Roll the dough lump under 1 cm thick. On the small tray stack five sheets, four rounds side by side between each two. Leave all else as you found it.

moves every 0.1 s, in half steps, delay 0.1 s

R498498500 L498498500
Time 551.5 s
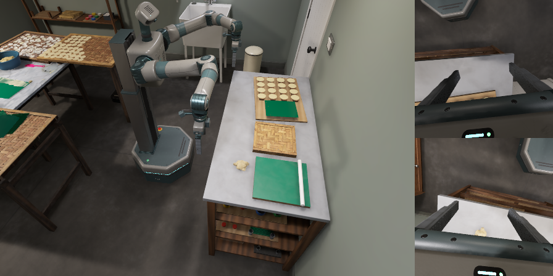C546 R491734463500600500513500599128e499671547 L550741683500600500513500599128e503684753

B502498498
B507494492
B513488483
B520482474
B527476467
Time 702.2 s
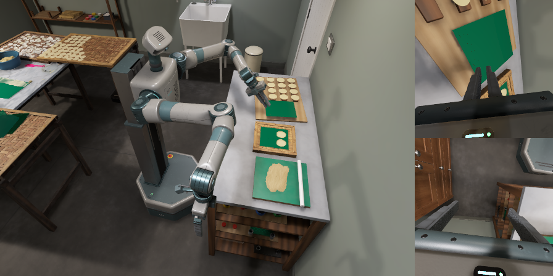C546 R496734361500600500526500597128e515669444 L600760574560576477571436473014e534704668

L479500667501484504500
L479500667501484504500
L479500667502482502500
L478500669502482502500
L478500669502484502500
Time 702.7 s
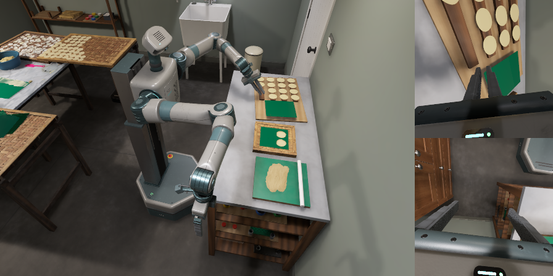C546 R496734361500600500526500597128e515670444 L596760609560578485576438481014e511701689

L478498669501484504500
L479500667501484504503
L482506657502484502500
L486514641502484502500
L496524600
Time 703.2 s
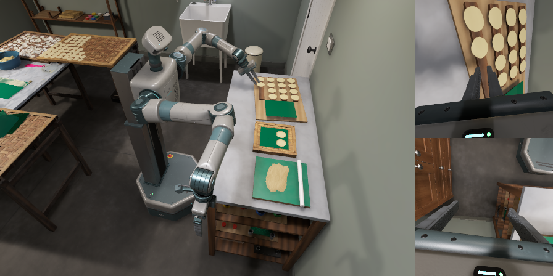C546 R496734361500600500526500597128e515670444 L592762646560580493579440491017e484696702

L502532557
L505524523
hold
hold
hold
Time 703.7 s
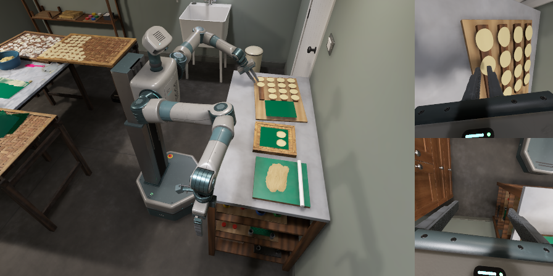C546 R497734361500600500526500597128e515670444 L593766654560580494580440492017e482696703

hold
hold
L498498498
L499498496
hold
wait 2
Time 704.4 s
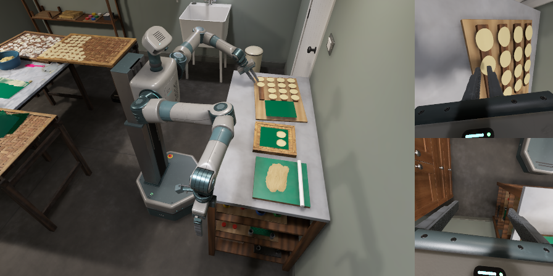C546 R496734361500600500526500597128e515670444 L593766653560580494580440492017e482696703

L500512498
L505526497
L504532499
L504528499
L506516499
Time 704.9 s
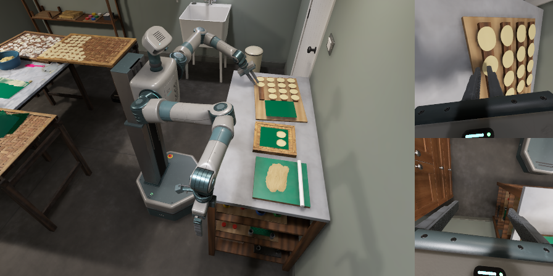C546 R496734361500600500526500597128e515670444 L594771653560580494580440492017e484697702

L508508499
L512500498
L514498498500500500496
L512496498
L508492497500500500497
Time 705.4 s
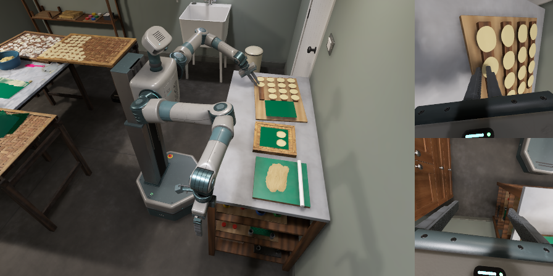C546 R496734361500600500526500597128e515670444 L597772653559580494580440492013e487698701

L500488498
L498486498500500498497
hold
L498494500500500500497
hold
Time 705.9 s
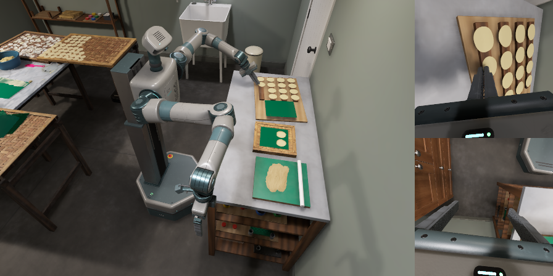C546 R496734361500600500526500597128e515670444 L597771653560580494580440492002e487697702

hold
hold
L498480500
L498460498500500498506
L497424492
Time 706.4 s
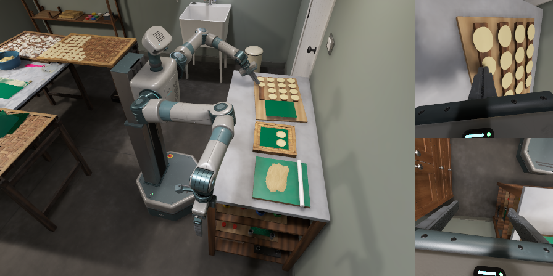C546 R496734361500600500526500597128e515670444 L597768653560580494580440492002e486697702

L497402479
L500406441500504500500
L499432403500508500500
Re500502500 L502464371500510498500e573504472
L502484359500512498500
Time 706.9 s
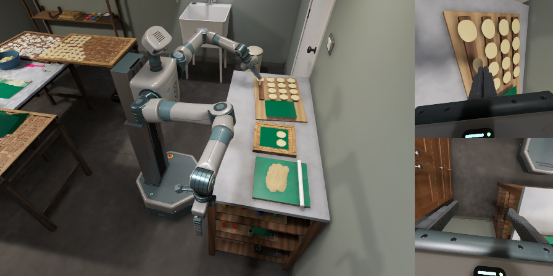C546 R496734361500600500526500597128e515670444 L597753640560580492579440490002e492697700

L502492353498512498500
L500496353498514498500
L500498353498512498500
L498500352498512498500
L500498353499512496500
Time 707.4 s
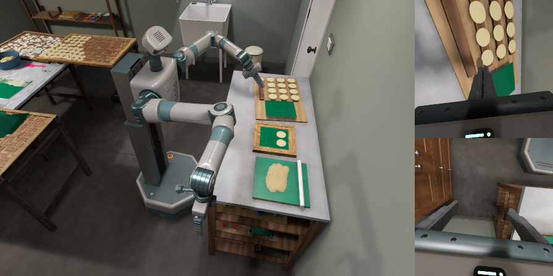C546 R496734361500600500526500597128e515669444 L598753613560579487577439484002e506698692

L500498353499512496500e600510421
L500498353499514496500e599508413
L500498353498514498500e595506410
L500498353498512498500
L500498353498512498500
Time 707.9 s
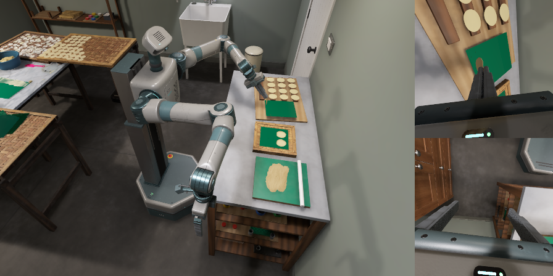C546 R496734361500600500526500597128e515670444 L599753579560577481574437477002e530700673

L500498353500512498500
L498498352501512496500
L498498354499512496500
L498498354499512496500e566504378
L500498355498512498500
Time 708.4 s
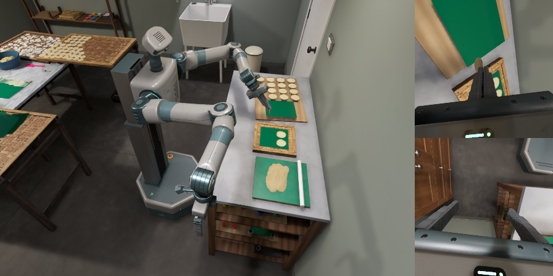C546 R496734361500600500526500597128e515670444 L599753548560576476571435471002e546703649

L500498355498514498500
L500498355498514498500
L500498355499512496500
L500498355499512496500
L498500358499512496500
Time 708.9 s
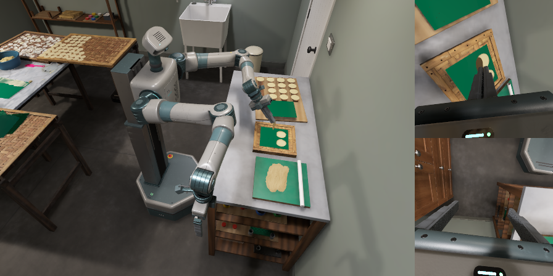C546 R496734361500600500526500597128e515669444 L599753521558576471568435466002e554703628

L493514374498512498500e516514387
L484530401498510498500e508520412
L466544451
L450548497
L442548524
